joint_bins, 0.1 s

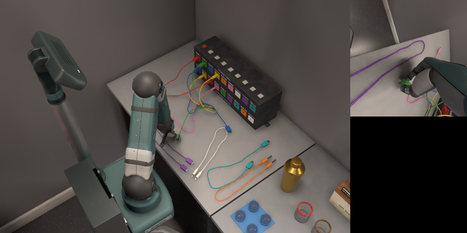R joints -45 36 132 -16 -69, 376 284 20, 53 -26 -81, -16 90 -40, 3, tips 15 33 124, 16 57 125, 6 45 65. Torso joints 697. Base. Camera -115 -640 1497, 29 55 -78, 84 -54 -6

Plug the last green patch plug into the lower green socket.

128 128 128 128 128 0 128 127 128 128 129 128 128 128 128 128 128 128 128
